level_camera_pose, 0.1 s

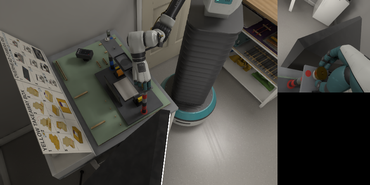R 21 838 560, -1 100 0, 23 0 -97, 32, tips 15 23 124, 24 70 125, 6 70 125, -10 40 61, -21 38 56. Base. Camera 1948, -1 85 53, 100 1 0
R505709390499600500523500403032t500500500i500500500m500500500r500500500l500500500 B500500500

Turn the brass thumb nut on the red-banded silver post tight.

R505709390501600500566500425030t500502500i500498500m500498500r500500504l500501503
